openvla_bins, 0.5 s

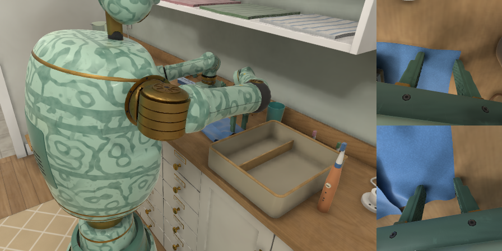R 203 7 1186, -3 87 49, 87 -22 44, 46. L 86 -87 1349, -3 88 48, 87 -21 44, 47. Base. Camera 600, 3 -87 -49

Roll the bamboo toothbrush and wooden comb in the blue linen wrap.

129 132 130 128 128 128 106 128 130 129 128 128 128 109 128 128 128
